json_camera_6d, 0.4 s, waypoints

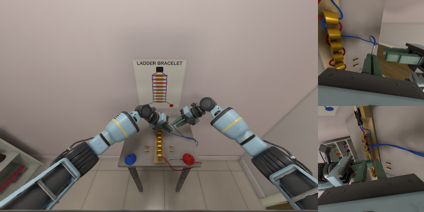R 104 108 634, -70 54 46, 71 54 45, 24. L 66 140 638, 71 54 46, 70 -45 -55, 3. Base. Head 0 40. Camera 621, 0 -77 -64
{"right": {"position": [0.104, 0.108, 0.634], "rotation": [0.002, -0.643, 0.766, 0.712, 0.539, 0.450], "gripper": 0.024}, "left": {"position": [0.066, 0.140, 0.638], "rotation": [0.093, -0.712, 0.696, 0.703, -0.448, -0.553], "gripper": 0.003}, "base": [0.000, 0.000, 0.000], "head": [0.000, 0.699]}

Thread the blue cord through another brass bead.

{"right": {"position": [0.094, 0.112, 0.643], "rotation": [0.003, -0.644, 0.765, 0.713, 0.538, 0.450], "gripper": 0.024}, "left": {"position": [0.066, 0.140, 0.638], "rotation": [0.483, -0.839, 0.251, 0.517, 0.042, -0.855], "gripper": 0.000}, "base": [0.000, 0.000, 0.000], "head": [0.000, 0.699]}
